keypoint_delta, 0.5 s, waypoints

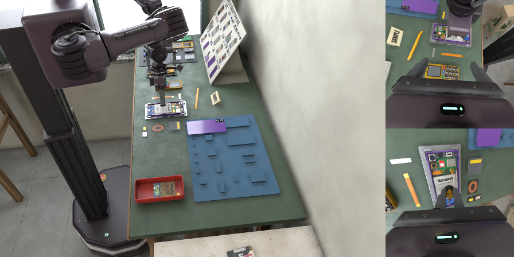R -152 891 1021, 3 94 -33, 10 -33 -94, 16. L -159 835 1176, 8 75 -66, -99 -1 -13, 105. Base. Camera 947, -2 72 69, 100 2 0

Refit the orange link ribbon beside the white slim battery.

R584482440497501525494518554 L485503437591527524461549609 B500500500
